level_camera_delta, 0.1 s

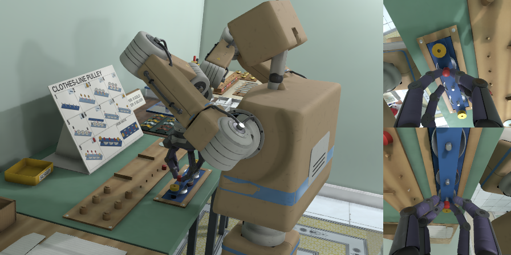R 31 572 1278, -14 91 -39, 94 0 -33, 28, tips 0 -24 146, 0 21 147. L 17 579 1245, 0 100 0, -84 0 55, 10, tips 0 12 145, 0 -15 146. Base. Camera 635, 3 32 95, 100 -9 0

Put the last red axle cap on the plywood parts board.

R506489517506511497508t500497500i500505500 L478490505500500500490t500494498i500509497 B500500500
